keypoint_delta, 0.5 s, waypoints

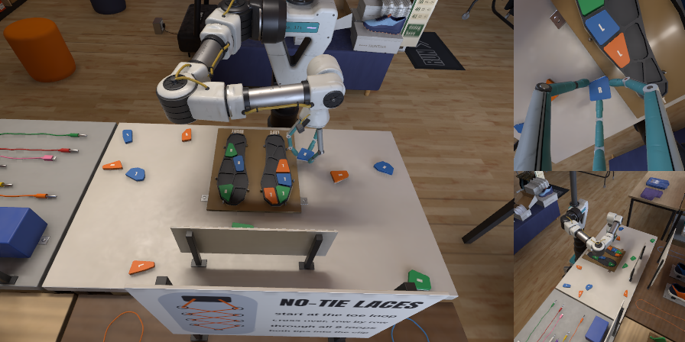R 180 685 630, 0 100 0, -39 0 92, 44, tips 0 -29 200, 24 14 200, -24 14 199. Base. Camera 733, 2 78 63, 100 -3 0

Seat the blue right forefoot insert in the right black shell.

R310501448523493501510503459t500504499i495496499m504497499 B500500500
